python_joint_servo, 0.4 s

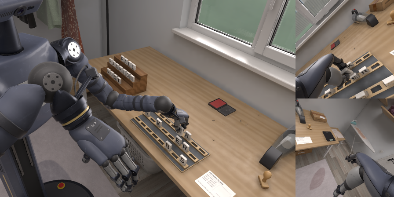R joints 102 50 -68 112 76 -98 58, 513 -203 1225, 0 0 -100, 100 0 0, 96, tips 15 -12 123, 21 106 124, 4 106 125, -13 107 122, -28 104 102. L joints 25 23 -13 96 -11 -98 62, 574 371 884, 5 7 -100, -53 -84 -8, 7, tips 15 -36 124, 23 -59 125, 6 -58 125, -10 -43 56, -22 -41 51. Torso joints 720. Base. Camera 680 -490 1646, -26 78 -58, 93 36 8
right.servo_j([1.779, 0.881, -1.179, 1.959, 1.335, -1.714, 1.009])
right.gripper.move(0.096)
right.move_thumb(0.015, -0.012, 0.123)
right.move_index(0.021, 0.106, 0.124)
right.move_middle(0.004, 0.106, 0.125)
right.move_ring(-0.013, 0.107, 0.122)
right.move_little(-0.028, 0.104, 0.102)
left.servo_j([0.433, 0.395, -0.228, 1.682, -0.199, -1.710, 1.082])
left.gripper.move(0.007)
left.move_thumb(0.015, -0.036, 0.124)
left.move_index(0.023, -0.059, 0.125)
left.move_middle(0.006, -0.058, 0.125)
left.move_ring(-0.010, -0.043, 0.056)
left.move_little(-0.022, -0.041, 0.051)
torso.move(0.720)
base.move(0.000, 0.000, 0.000)

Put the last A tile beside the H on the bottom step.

right.servo_j([1.779, 0.881, -1.180, 1.961, 1.333, -1.714, 1.010])
left.servo_j([0.140, 0.528, -0.063, 1.981, -0.106, -1.743, 1.059])
left.gripper.move(0.000)
left.move_thumb(0.016, -0.048, 0.120)
left.move_index(0.022, -0.054, 0.123)
left.move_middle(0.006, -0.050, 0.122)
left.move_ring(-0.010, -0.044, 0.055)
left.move_little(-0.021, -0.041, 0.051)
